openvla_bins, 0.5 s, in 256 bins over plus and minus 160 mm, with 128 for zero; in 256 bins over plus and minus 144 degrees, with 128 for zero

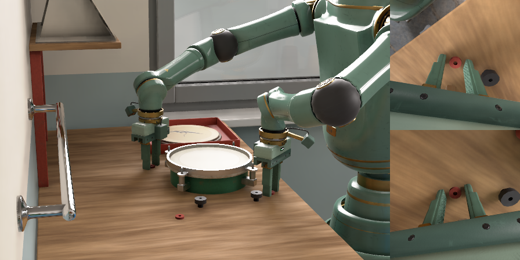R -120 90 1757, -1 96 28, 54 -24 81, 32. L 186 144 1575, -1 96 28, -54 23 -81, 31. Base. Camera 583, 0 -96 -28

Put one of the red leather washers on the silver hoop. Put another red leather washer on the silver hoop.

128 128 128 128 128 128 31 128 127 128 128 128 128 31 128 128 128
